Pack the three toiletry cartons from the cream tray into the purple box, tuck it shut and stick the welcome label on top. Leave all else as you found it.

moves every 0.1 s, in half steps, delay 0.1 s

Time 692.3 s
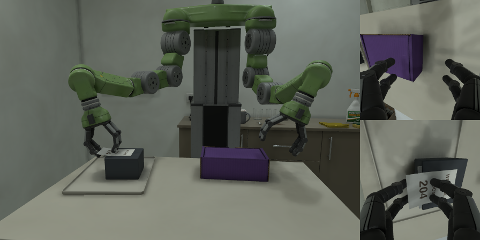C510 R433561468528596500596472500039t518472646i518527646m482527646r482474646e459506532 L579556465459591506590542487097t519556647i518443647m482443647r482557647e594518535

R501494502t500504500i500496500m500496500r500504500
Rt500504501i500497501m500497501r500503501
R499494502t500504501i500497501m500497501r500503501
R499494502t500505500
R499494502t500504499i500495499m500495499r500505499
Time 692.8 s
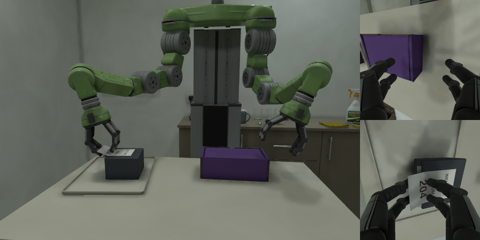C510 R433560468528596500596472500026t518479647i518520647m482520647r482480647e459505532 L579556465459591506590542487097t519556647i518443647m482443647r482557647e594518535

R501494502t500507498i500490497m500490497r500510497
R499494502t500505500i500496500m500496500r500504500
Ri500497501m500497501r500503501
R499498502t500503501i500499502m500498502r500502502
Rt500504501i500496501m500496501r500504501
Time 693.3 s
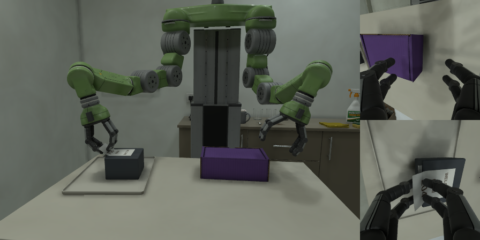C510 R432559468527596500596473500011t518486646i518513646m482513646r482488646e459505532 L579556465459591506590542487097t519556647i518443647m482443647r482557647e594518535

R499498502t500505500i500495500m500495500r500505500
Rt500506500i500494500m500494500r500506500
Ri500498499m500498499r500503499
Rt500505497i500492496m500492496r500507496
Rt500507495i500485492m500485492r500513493
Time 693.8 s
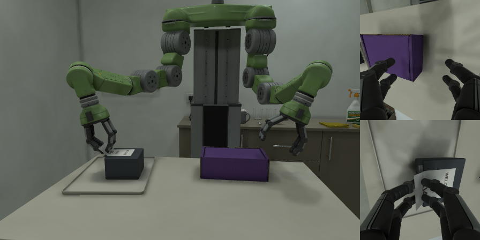C510 R432559468528596500596472500002t518493647i518510648m482510648r482492647e458504532 L579556465459591506590542487097t519556647i518443647m482443647r482557647e594518535

Rt500509495i500481491m500481491r500516492
Rt500508496
R499498502t500507497i500483492
R501492502r500514493
R505482503m500483492
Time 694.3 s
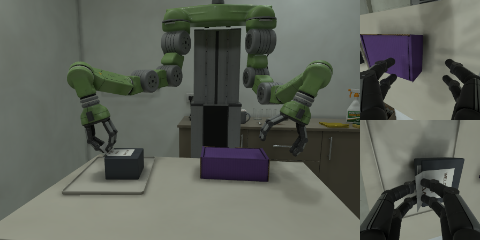C510 R433559468528596500596472500000t518495645i518508646m482508646r482495645e458504532 L579556465458591506590542487097t519556647i518443647m482443647r482557647e594518535

R511468501
R517456502
R530440502
R546430502
R566434500501502498500
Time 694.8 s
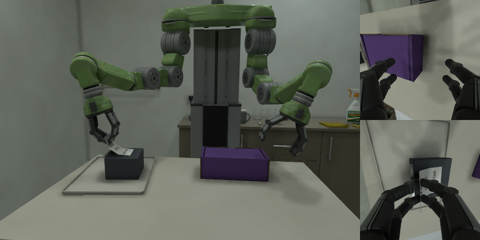C510 R436550468527596499596473499000t518495645i518506646m482507646r482495645e461501533 L579556465459591506590542487097t519556647i518443647m482443647r482557647e594518535

R585444500
R599458500501502496500
R606470502500502494500
R609478503500502492500
R608484502500504492500
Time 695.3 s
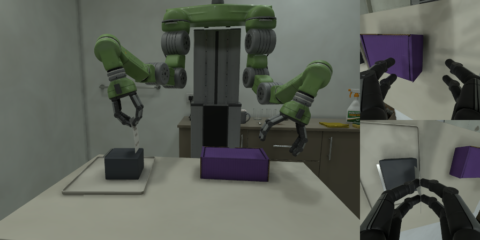C510 R459537468529596499596471498000t518495645i518506646m482507646r482495645e472497537 L579556465459591506590542487097t519556647i518443647m482443647r482557647e594518535

R608488502500504492500
R609492503500502492500
R609498503500502492500e536516511
R608500502500504494500e536520509
R609502503500504494500i500486493r500512494e536522509
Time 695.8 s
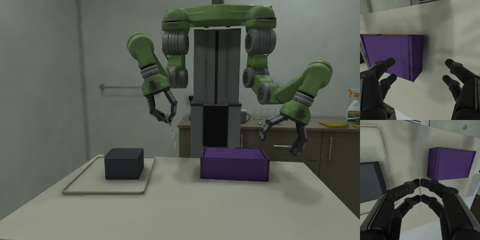C510 R489534468535594498594465495000t518495645i518506646m482507646r482495645e483501541 L579556465459591506590542487097t519556647i518443647m482443647r482557647e594518535

R607504504500504492500e533524506 Le499500498
R606502502498504492500
R606504502498502492500
R604504503500502492500
R604504503500504494500
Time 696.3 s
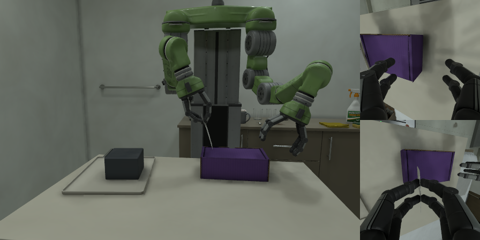C510 R519535469540592496591460492000t518495645i518506646m482507646r482495645e492508542 L579556465459591506590542487097t519556647i518443647m482443647r482557647e594518535

R604504503498504494500
R601504504498502492500
R578502504498502494500
R551500503
R523500502
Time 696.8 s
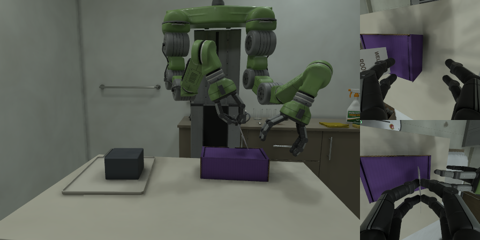C510 R546536469544590495589456489000t518495645i518506646m482507646r482495645e501514540 L579556465459591506590542487097t519556647i518443647m482443647r482557647e594518535

R506498500499500498500
hold
R497500503499500498500
hold
hold
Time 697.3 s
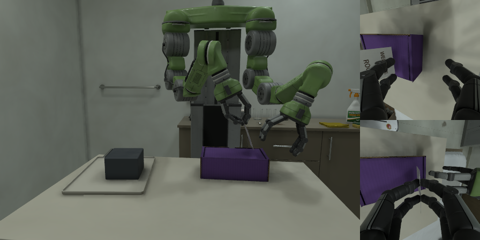C510 R549537469545589495588455489000t518495645i518506646m482507646r482495645e502515540 L579556465458591506590542487097t519556647i518443647m482443647r482557647e594518535

hold
hold
R496498501
R494500502
hold
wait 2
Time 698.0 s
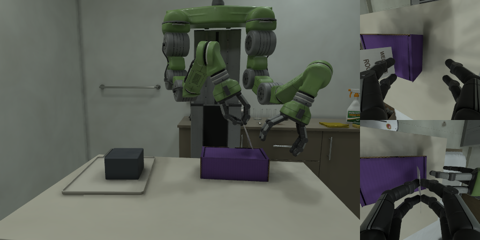C510 R548537469545589495588454489000t518495645i518506646m482507646r482495645e502515540 L579556465458591506590542487097t519556647i518443647m482443647r482557647e594518535

R497508503
R492520502
R483532505 L499500504
R472538505 L499498504500498500500
R467540507 L499498504
